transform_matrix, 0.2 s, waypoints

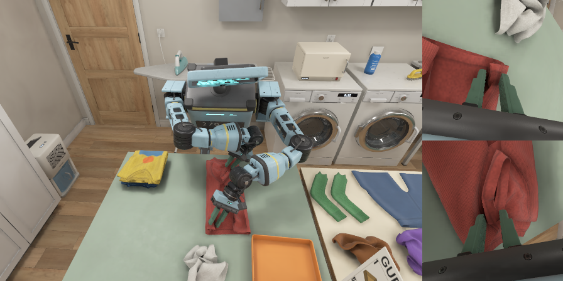R 350 60 38, 4 -48 -87, 7 -87 49, 22. L 665 2 28, 50 -46 -74, 5 -83 55, 22. Base. Camera 1199 37 869, -78 -6 -62, -7 100 -1
right matrix: 0.997 0.068 0.038 0.350 0.078 -0.871 -0.485 0.060 0.000 0.486 -0.874 0.038; gripper: 0.022
left matrix: 0.867 0.050 0.495 0.665 0.310 -0.833 -0.458 0.002 0.390 0.550 -0.738 0.028; gripper: 0.022
base: 0.000 0.000 0.000

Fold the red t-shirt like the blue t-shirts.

right matrix: 0.997 0.067 0.040 0.350 0.077 -0.889 -0.452 0.064 0.005 0.454 -0.891 0.042
left matrix: 0.868 0.052 0.494 0.665 0.283 -0.869 -0.406 0.008 0.408 0.492 -0.769 0.032
